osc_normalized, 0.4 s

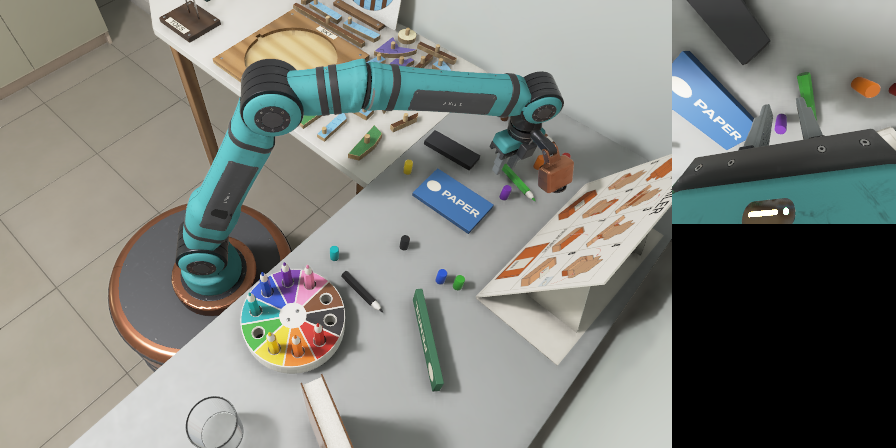R 766 376 61, -4 -1 -100, 65 76 -3, 34. Base. Camera 704 -513 1027, -22 50 -84, 92 39 -1

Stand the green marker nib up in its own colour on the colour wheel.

[0.107, 0.085, -0.016, 0.068, 0.044, 0.033, 0.38, 0.000, 0.000, 0.000]
